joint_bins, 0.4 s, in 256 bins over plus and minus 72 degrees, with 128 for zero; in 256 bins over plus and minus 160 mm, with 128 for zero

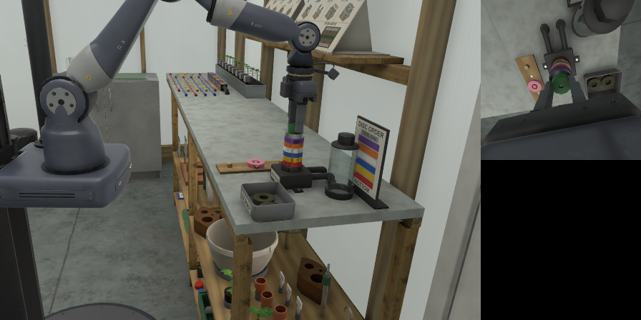R joints -2 47 58 0 75 168, 623 23 163, 0 0 -100, 25 -97 0, 32. Torso joints 544. Base. Camera 414 -975 434, 6 94 -35, 100 -6 4

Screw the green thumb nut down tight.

128 128 128 128 128 127 110 128 128 128 128
